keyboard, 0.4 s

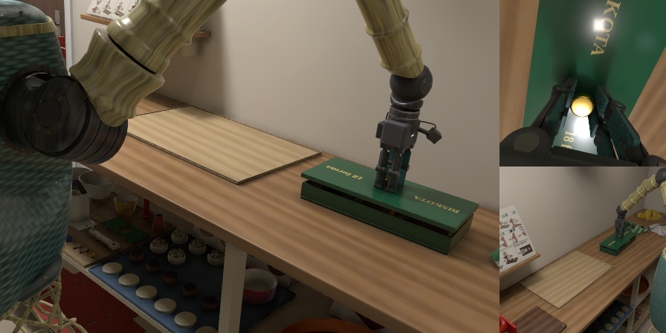R 363 446 1099, 0 100 0, -62 0 -79, 29. Base. Camera 533, 3 37 93, 100 -9 0

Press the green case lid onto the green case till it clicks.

> f11 x11
